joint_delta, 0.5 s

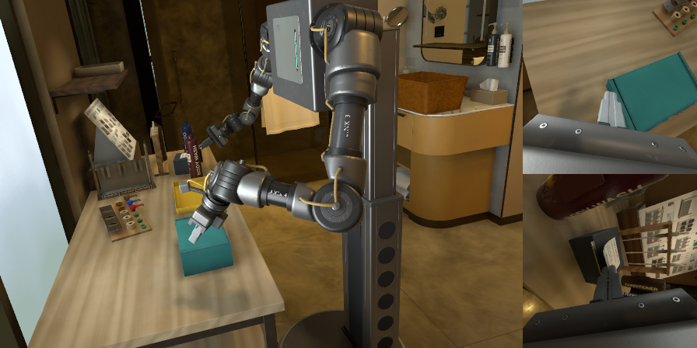R joints -20 66 -36 50 33 21 2, 335 -796 109, 85 -17 -49, 48 -9 87, 0. L joints 15 26 -34 112 -55 -58 66, 470 130 128, 47 -32 -82, -57 -82 0, 0. Torso joints 918. Base. Camera 501 1094 641, -22 -91 -35, -96 26 -9

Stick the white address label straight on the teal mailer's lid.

R284571608633748410575501 L500500500500500500500501 B500500500
